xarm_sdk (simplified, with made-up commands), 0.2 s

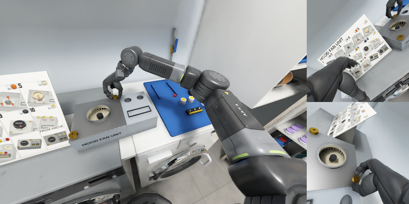R 582 1 110, -1 -1 -100, 45 90 -1, 25, tips 16 27 124, 24 67 125, 6 67 125, -10 41 59, -22 41 52. L 332 422 204, 0 0 -100, -100 9 0, 96, tips 15 12 123, 21 -106 124, 4 -106 125, -13 -107 122, -28 -104 102. Base. Head -20 35. Camera 143 -28 444, 69 -28 -67, -34 -94 5
right.set_servo_cartesian([582.1, 0.8, 110.2, -179.6, -0.2, 153.6])
right.set_gripper_position(219)
right.move_thumb(15.5, 27.4, 124.4)
right.move_index(23.8, 66.8, 125.3)
right.move_middle(5.8, 67.5, 125.1)
right.move_ring(-9.8, 41.1, 58.5)
right.move_little(-21.5, 40.7, 52.4)
left.set_servo_cartesian([331.8, 421.8, 203.8, -180.0, -0.1, -95.2])
left.set_gripper_position(850)
left.move_thumb(15.1, 12.0, 123.1)
left.move_index(21.1, -105.7, 124.2)
left.move_middle(4.0, -106.2, 125.3)
left.move_ring(-12.5, -106.9, 121.5)
left.move_little(-28.1, -104.4, 102.2)
base.move(0.0, 0.0, 0.0)
head.move(-20.1, 35.0)

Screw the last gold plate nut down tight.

right.set_servo_cartesian([583.6, 1.3, 109.9, -180.0, -0.1, 178.6])
right.set_gripper_position(205)
right.move_thumb(15.1, 29.3, 124.4)
right.move_index(23.7, 65.3, 125.2)
right.move_middle(5.8, 65.9, 125.0)
right.move_ring(-9.9, 40.6, 62.5)
right.move_little(-21.1, 39.7, 56.4)
